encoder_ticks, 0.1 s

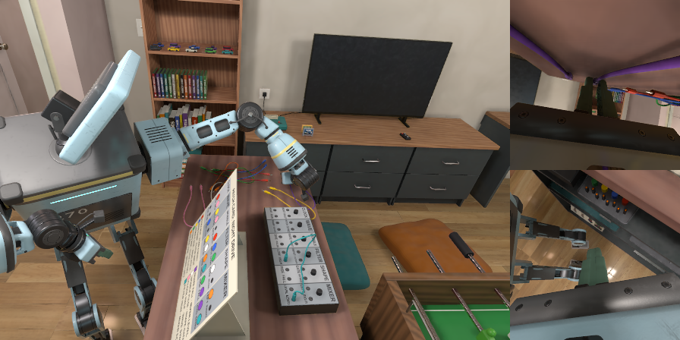R joints 139 30 -102 137 -78 45 -5, 286 10 61, -17 50 -85, 95 31 -1, 0. L joints 13 112 -32 79 92 -94 -34, 172 761 15, -80 27 -54, -32 -95 0, 9. Torso joints 345. Base. Camera 1005 -9 781, -68 48 -55, 54 84 7
3631,2388,886,3603,1157,2562,1989,0,2193,3326,1686,2950,3094,977,1663,9,345,0,0,2048

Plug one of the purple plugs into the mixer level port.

3631,2389,886,3604,1157,2562,1989,0,2231,3346,1664,2965,3112,985,1659,0,345,0,0,2048
